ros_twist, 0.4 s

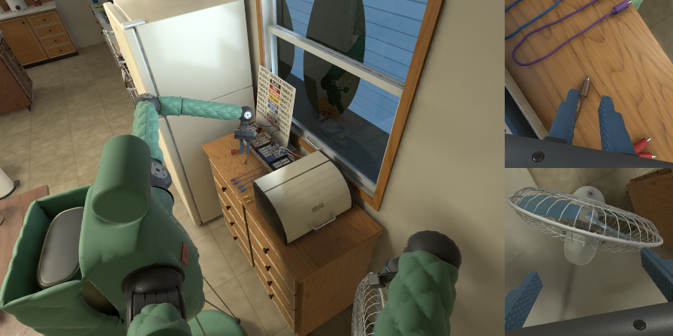R 622 -394 429, 0 0 -100, 0 100 0, 110. L 518 681 73, -24 -40 -89, -84 55 -1, 24. Base. Camera 279 -584 1142, 15 72 -68, 95 -29 -9

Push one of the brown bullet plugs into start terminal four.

right_twist: {linear: {x: -0.001, y: 0.000, z: 0.000}, angular: {x: 0.00, y: 0.00, z: 0.00}}
right_gripper: {position: 0.110}
left_twist: {linear: {x: -0.004, y: -0.005, z: -0.033}, angular: {x: -0.02, y: 0.04, z: 0.03}}
left_gripper: {position: 0.024}
cmd_vel: {linear: {x: 0.000, y: 0.000}, angular: {z: 0.000}}
